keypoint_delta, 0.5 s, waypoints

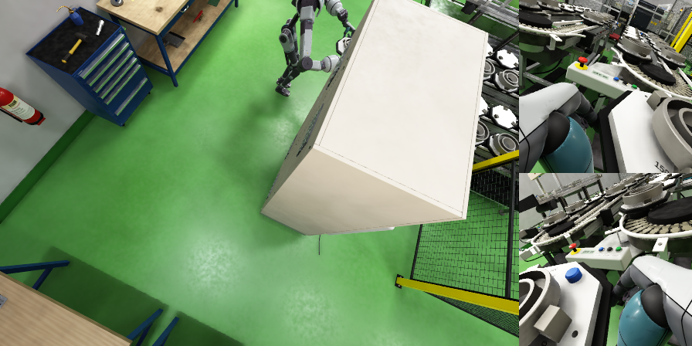R 1139 1688 1843, 6 64 76, 99 8 -15, 42, tips 5 17 151, 20 104 155, 8 54 91. L 1162 1687 2120, -3 63 -77, -100 -7 -2, 43, tips 6 -17 151, 20 -105 154, 8 -54 91. Base. Camera 1769, 10 95 31, 99 -11 0

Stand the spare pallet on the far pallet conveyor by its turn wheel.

R499489512494501499503500500t516498502i501496500m500500499 L495488491494500500503500499t516502502i501504500m500500500 B645536402
